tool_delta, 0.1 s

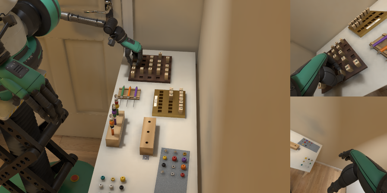R -256 557 591, -1 100 0, 95 1 -31, 96, tips 15 -12 123, 21 106 124, 4 106 125, -13 107 122, -28 104 102. L -57 992 1364, 1 100 0, -100 1 9, 4, tips 15 -33 125, 16 -60 126, 6 -44 73, -10 -40 65, -22 -39 58. Base. Camera 1036, 0 66 75, 100 0 0

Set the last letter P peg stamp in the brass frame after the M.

R500500500t500500500 L500500500500500500496t502484495i503516494m500500497r500500497l501499497 B500500500
